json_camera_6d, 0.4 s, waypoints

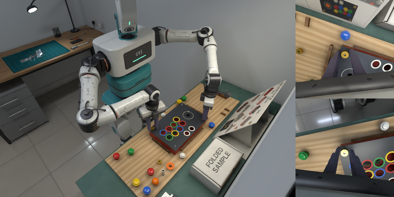R 27 163 1006, 3 74 67, 91 -31 29, 31. L 334 102 1055, 4 74 67, -32 65 -69, 31. Base. Camera 1681, -4 -74 -67
{"right": {"position": [0.027, 0.163, 1.006], "rotation": [-0.421, -0.601, 0.679, 0.906, -0.307, 0.291], "gripper": 0.031}, "left": {"position": [0.334, 0.102, 1.055], "rotation": [0.947, 0.187, -0.260, -0.318, 0.645, -0.694], "gripper": 0.031}, "base": [0.000, 0.000, 0.000]}

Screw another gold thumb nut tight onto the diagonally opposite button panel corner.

{"right": {"position": [0.027, 0.163, 1.005], "rotation": [-0.969, -0.142, 0.202, 0.244, -0.655, 0.715], "gripper": 0.031}, "left": {"position": [0.334, 0.102, 1.054], "rotation": [0.839, -0.386, 0.383, 0.543, 0.547, -0.638], "gripper": 0.031}, "base": [0.000, 0.000, 0.000]}
